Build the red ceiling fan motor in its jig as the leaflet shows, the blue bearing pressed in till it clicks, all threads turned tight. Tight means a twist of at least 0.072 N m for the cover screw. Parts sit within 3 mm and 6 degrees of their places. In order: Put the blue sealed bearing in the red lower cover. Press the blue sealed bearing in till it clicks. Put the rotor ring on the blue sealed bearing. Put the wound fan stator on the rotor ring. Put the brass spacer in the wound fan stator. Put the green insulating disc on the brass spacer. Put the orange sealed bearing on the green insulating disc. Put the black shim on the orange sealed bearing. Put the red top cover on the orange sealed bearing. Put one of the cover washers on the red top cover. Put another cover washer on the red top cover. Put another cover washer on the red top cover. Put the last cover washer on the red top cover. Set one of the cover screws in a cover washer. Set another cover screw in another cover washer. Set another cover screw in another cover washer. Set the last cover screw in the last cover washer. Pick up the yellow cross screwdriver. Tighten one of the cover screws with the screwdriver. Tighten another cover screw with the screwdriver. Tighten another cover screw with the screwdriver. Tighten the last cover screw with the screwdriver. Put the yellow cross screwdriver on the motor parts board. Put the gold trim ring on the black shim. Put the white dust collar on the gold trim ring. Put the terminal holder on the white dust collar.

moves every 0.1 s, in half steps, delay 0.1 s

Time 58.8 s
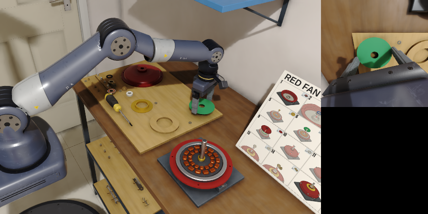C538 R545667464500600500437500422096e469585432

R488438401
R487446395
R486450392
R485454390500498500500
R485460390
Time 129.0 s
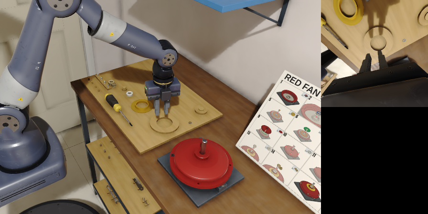C538 R505660444500600500593500537022e441551419

R490510558502402499500
R488512563500404500500
R485516571500404500500
R485524585502406499500
R482530593502416499500
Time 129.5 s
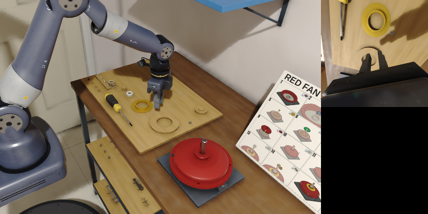C538 R502663461500600499527501596022e442555428

R485528576500446500500
R491524551500476500500
R497514521503494501500
R498504505
hold
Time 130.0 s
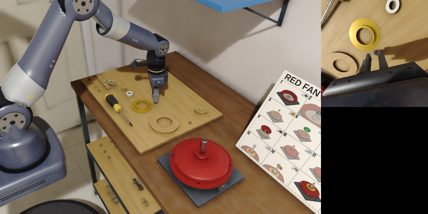C538 R499671478500600499484501599022e445561438

R499498498
hold
hold
R500498496
R500496496
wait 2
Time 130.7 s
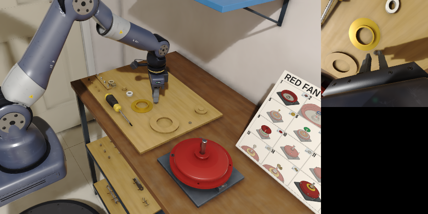C538 R499670478500600500484500599022e445561438

hold
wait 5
R506512499
R512524501
R510526502
R504522500
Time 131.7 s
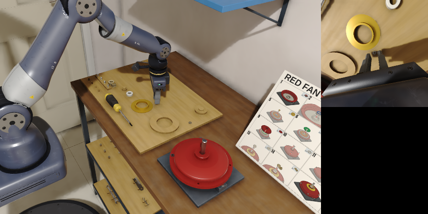C538 R501674478500600500484500599022e447563439

R499512498
hold
hold
R499502498500500500497
hold
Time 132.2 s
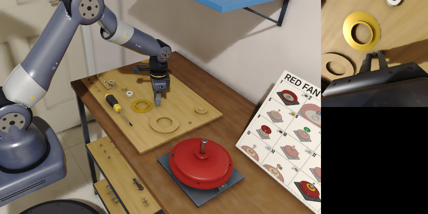C538 R501676478500600500484500599022e448564440

R499502498500500500497
hold
R497502499500500500497
hold
R497502499500500500497
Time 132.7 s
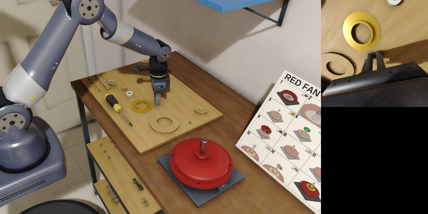C538 R501676478500600500484500599013e448564440

hold
R499502498500500500497
hold
hold
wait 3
R498484492
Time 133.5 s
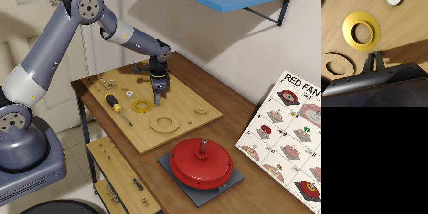C538 R501676478500600500484500599010e448564440

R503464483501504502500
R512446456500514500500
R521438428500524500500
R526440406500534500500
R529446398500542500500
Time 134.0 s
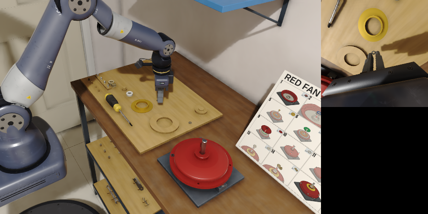C538 R506663464500600500501500600010e444557429

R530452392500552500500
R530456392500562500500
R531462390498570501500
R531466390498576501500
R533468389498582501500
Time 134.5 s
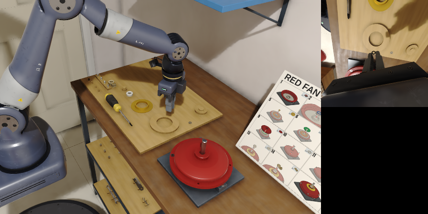C538 R513652437500600500552500585010e443552417

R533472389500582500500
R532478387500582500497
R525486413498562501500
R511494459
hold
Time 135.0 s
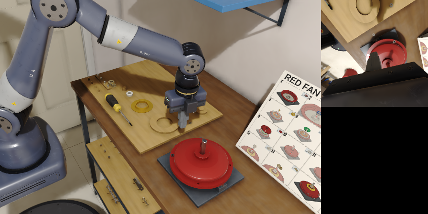C538 R521647411499600500594500535000e445552405

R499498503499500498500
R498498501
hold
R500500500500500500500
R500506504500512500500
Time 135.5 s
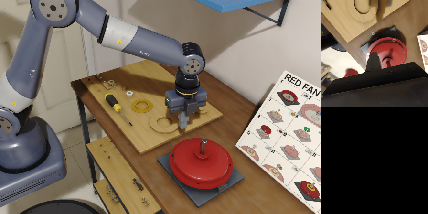C538 R521646411500600500594500534000e445552405

R497516512500528500519
R497524517500552500500
R497530517500576500500
R496530515500592500500
R498528514500598500500
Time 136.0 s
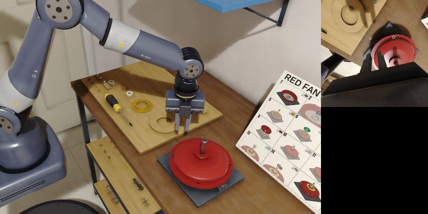C538 R521652414500600500599500488019e447553407

R499522512500598500500
R498520510500598500500
R497520508500598500500
R497520508500598500500
R496520506501598502500
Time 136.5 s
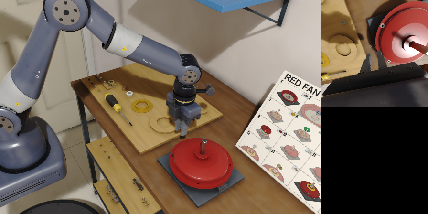C538 R521659418500600500542499409019e450555409

R498520505501598502500
R498522505500600500500
R499526507500600500500
R499530507500596500500
R498536505500592500500
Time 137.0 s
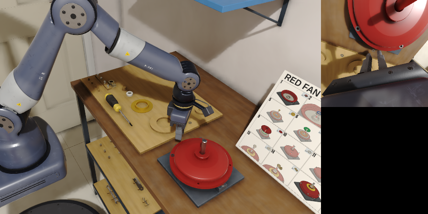C538 R521666420500600500453500412019e453558410

R497536504500570500500
R499532503500546500500
R498520501500522500500
R497506499500508500500
hold
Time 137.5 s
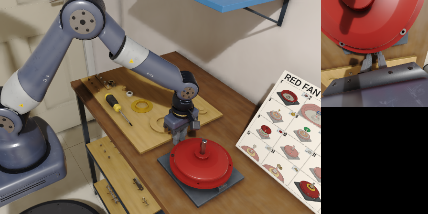C538 R521673420500600500423500436019e456561411

R499498498
hold
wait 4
R492510506
R485522511
R486526509
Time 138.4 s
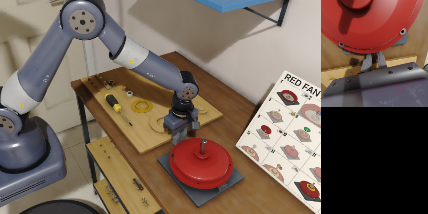C538 R520674421500600500423500436019e456561411

R493522503
R496514502
hold
hold
R500502500500498500497
